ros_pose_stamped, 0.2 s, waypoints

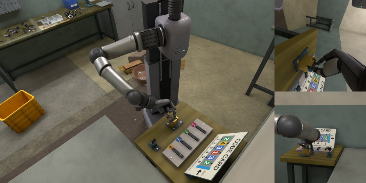R 435 -185 62, 72 34 -61, -36 93 8, 3, tips 12 27 105, 14 49 105, 6 37 58, -8 35 51. Base. Camera 847 -413 695, -70 13 -70, 29 95 -11
pose: {position: {x: 0.4347, y: -0.1854, z: 0.0623}, orientation: {x: -0.148, y: 0.885, z: 0.118, w: 0.426}}
gripper: {position: 0.0030}
thumb: {thumb_x: 0.0124, thumb_y: 0.0273, thumb_z: 0.1047}
index: {index_x: 0.0136, index_y: 0.0488, index_z: 0.1045}
middle: {middle_x: 0.0056, middle_y: 0.0372, middle_z: 0.0581}
ring: {ring_x: -0.0084, ring_y: 0.0348, ring_z: 0.0508}
base: {forward: 0.0000, left: 0.0000, turn_left: 0.000}

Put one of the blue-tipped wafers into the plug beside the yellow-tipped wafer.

pose: {position: {x: 0.4406, y: -0.1663, z: 0.0723}, orientation: {x: -0.145, y: 0.887, z: 0.118, w: 0.422}}
gripper: {position: 0.0062}
thumb: {thumb_x: 0.0132, thumb_y: 0.0264, thumb_z: 0.1053}
index: {index_x: 0.0136, index_y: 0.0496, index_z: 0.1054}
middle: {middle_x: 0.0055, middle_y: 0.0371, middle_z: 0.0577}
ring: {ring_x: -0.0083, ring_y: 0.0348, ring_z: 0.0507}
base: {forward: -0.0001, left: 0.0000, turn_left: 0.000}
